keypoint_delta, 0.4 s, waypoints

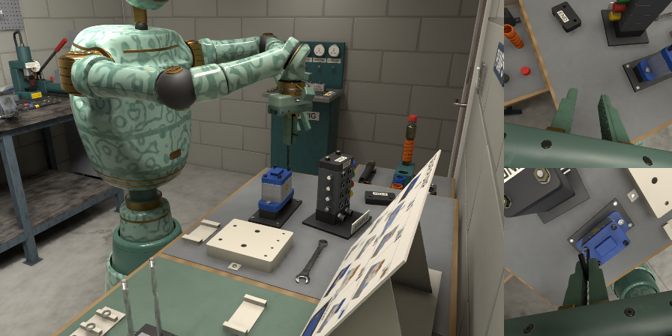R 96 303 1007, 0 100 0, -80 0 -60, 5. L 156 330 1227, 30 82 -49, -85 0 -52, 30. Base. Camera 506, 0 35 93, 100 0 0

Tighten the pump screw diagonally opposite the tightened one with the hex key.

R500499501481501505520501494 L500500500 B500500500
